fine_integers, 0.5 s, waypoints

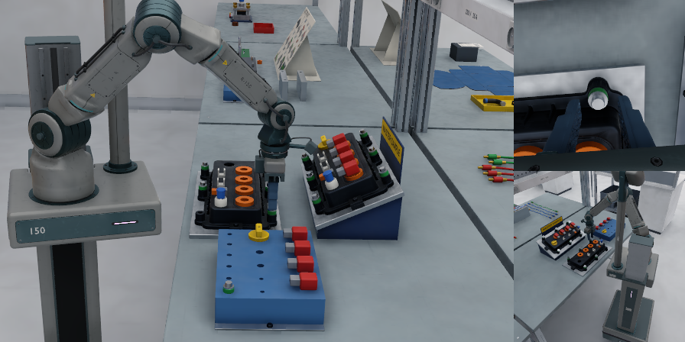R 201 486 77, 0 0 -100, 97 -25 0, 36. Base. Camera 1747 -28 780, -89 27 -36, 28 96 3
20078,48560,7674,24859,19172,-42,3635,0,0,0

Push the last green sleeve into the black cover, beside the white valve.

28899,43722,10987,24864,19158,-47,3635,-1,1,0
